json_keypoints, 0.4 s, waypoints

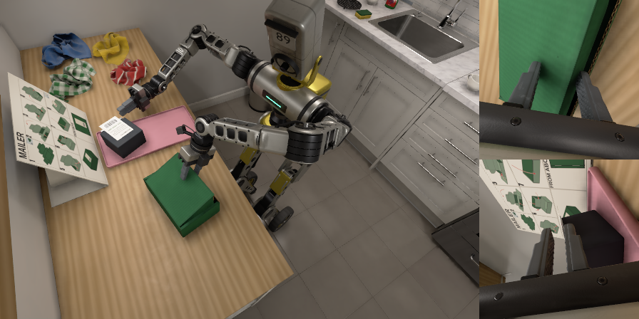R 514 -457 87, 98 20 -9, -9 -2 -100, 15. L 483 -11 118, 40 0 -92, -92 2 -40, 44. Base. Camera 700 410 864, -43 -39 -81, -75 66 7
{"right": {"points": [396.7, -480.7, 97.5, 515.4, -457.0, 104.3, 512.4, -457.5, 69.8]}, "left": {"points": [434.8, -10.9, 227.7, 453.1, -10.8, 104.8, 511.9, -11.9, 130.3]}, "base": [0.0, 0.0, 0.000]}

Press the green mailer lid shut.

{"right": {"points": [402.2, -479.3, 97.5, 521.3, -455.7, 108.5, 517.5, -456.5, 65.0]}, "left": {"points": [435.0, -9.4, 227.8, 447.4, -9.2, 103.4, 512.4, -10.4, 129.7]}}
